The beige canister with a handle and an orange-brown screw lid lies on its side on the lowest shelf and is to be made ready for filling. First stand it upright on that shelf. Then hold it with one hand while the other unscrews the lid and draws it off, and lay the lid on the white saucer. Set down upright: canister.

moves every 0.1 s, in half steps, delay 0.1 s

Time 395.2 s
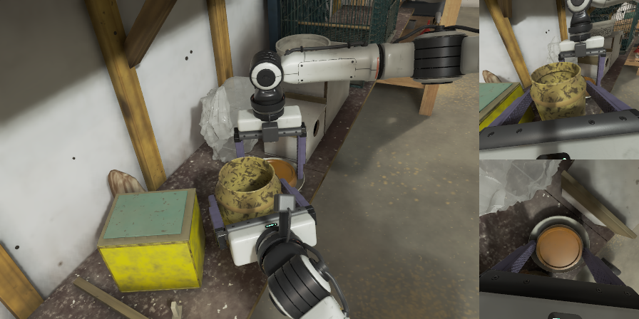C537 R507642411501600500600499500120e581572401 L494621376476526594597501525128e551622253

R500446500500500500505 L512488452
R499430502 L515480434
R501418498502500504508 L521476419
R503410495505500513500 L526474405
R515412489509500521500 L526472398
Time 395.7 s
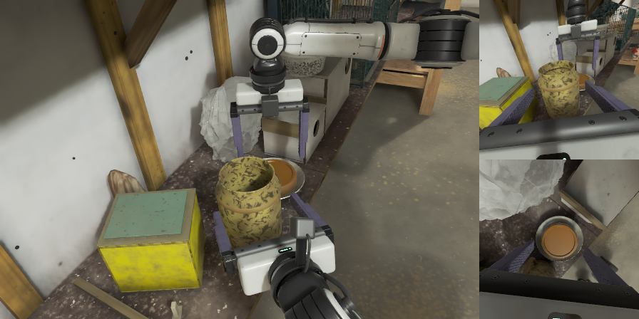C537 R507622410496600502600504500128e584565407 L499616356476526593597501525128e556624236

R532420476511500525500 L525472403
R544438465511500525500 L522474415
R552456461510500524500e573504539 L518480430
R552472461507500517500e564502531 L511488454
R547482465505500513500 L504494481
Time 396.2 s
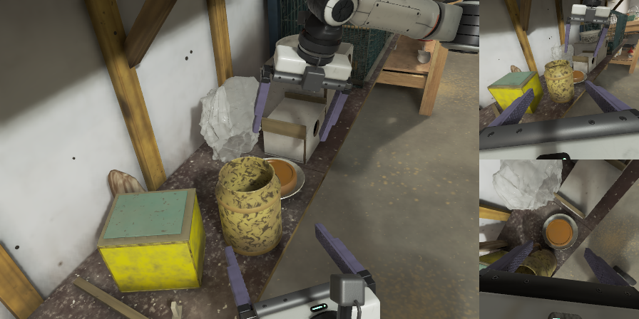C537 R519606402473595513596528501128e604566419 L504609335476526594597501525128e561620216

R533494474503500507500
R514500488
R502502497498498499500
hold
hold
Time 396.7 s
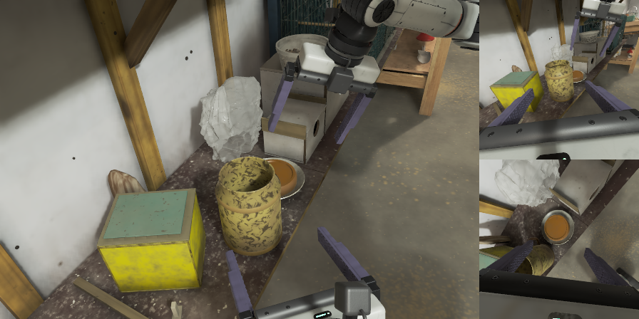C537 R523605399469594514595531502128e608566420 L504609335476526594597501525128e561620215

hold
hold
hold
hold
hold
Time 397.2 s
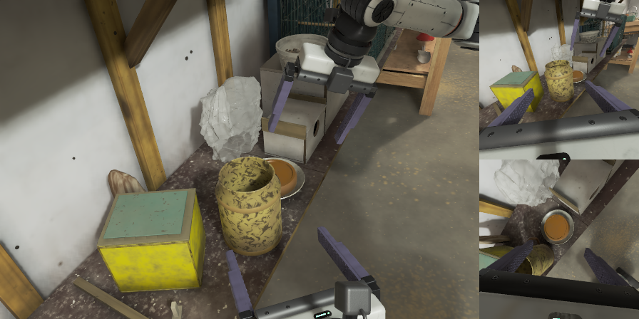C537 R523605398469594514595531502128e608566420 L504609335476526594597501525128e561620215

hold
hold
hold
hold
hold
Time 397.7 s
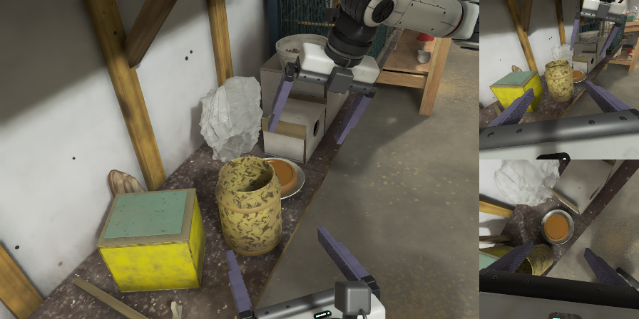C537 R523605398469594514595531502128e608566420 L504609335476526594597501525128e561620215

done
